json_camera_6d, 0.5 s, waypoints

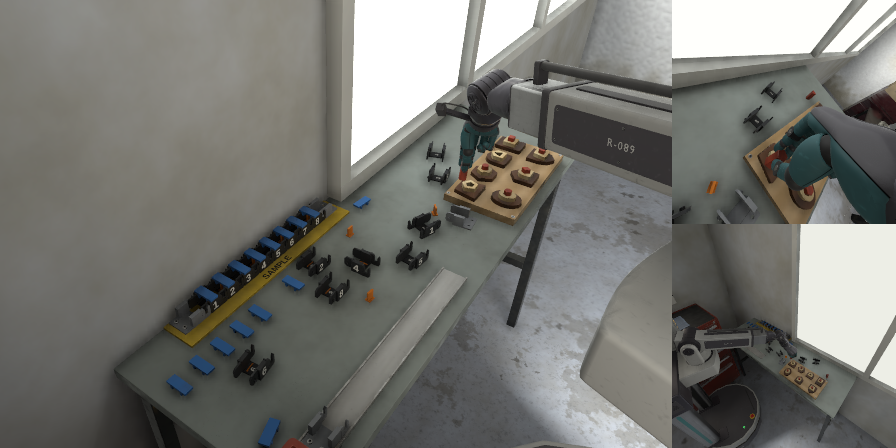R 290 -135 1238, -7 85 52, 25 -49 84, 8, tips 15 36 122, 23 59 122, 6 58 123, -8 29 64, -17 31 57. Base. Camera 761, 0 -79 -62
{"arm": {"position": [0.290, -0.135, 1.238], "rotation": [-0.966, -0.190, 0.178, 0.250, -0.490, 0.835], "gripper": 0.008, "thumb": [0.015, 0.036, 0.122], "index": [0.023, 0.059, 0.122], "middle": [0.006, 0.058, 0.123], "ring": [-0.008, 0.029, 0.064], "little": [-0.017, 0.031, 0.057]}, "base": [0.000, 0.000, 0.000]}

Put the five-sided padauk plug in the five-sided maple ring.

{"arm": {"position": [0.316, -0.133, 1.259], "rotation": [-0.967, -0.188, 0.173, 0.245, -0.491, 0.836], "gripper": 0.000, "thumb": [0.015, 0.044, 0.119], "index": [0.023, 0.056, 0.121], "middle": [0.006, 0.052, 0.120], "ring": [-0.008, 0.029, 0.062], "little": [-0.017, 0.031, 0.057]}, "base": [0.000, 0.000, 0.000]}
